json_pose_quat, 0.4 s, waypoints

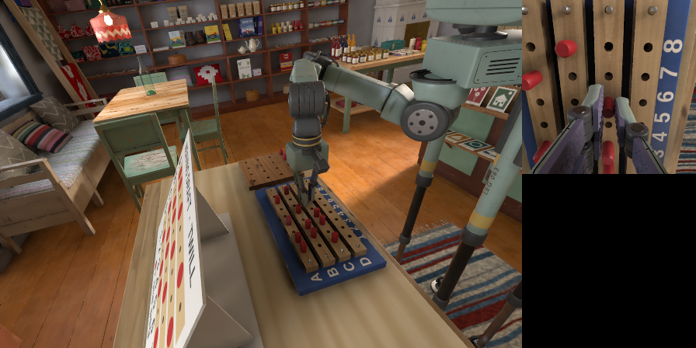R 560 153 71, 0 0 -100, -94 -33 0, 10. Base. Camera 604 661 472, 11 -83 -54, -99 -6 -11
{"arm": {"position": [0.560, 0.153, 0.071], "rotation": [0.002, -0.815, 0.579, -0.001], "gripper": 0.010}, "base": [0.000, 0.000, 0.000]}

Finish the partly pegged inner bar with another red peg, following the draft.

{"arm": {"position": [0.560, 0.153, 0.068], "rotation": [-0.002, -0.818, 0.575, -0.001], "gripper": 0.021}}
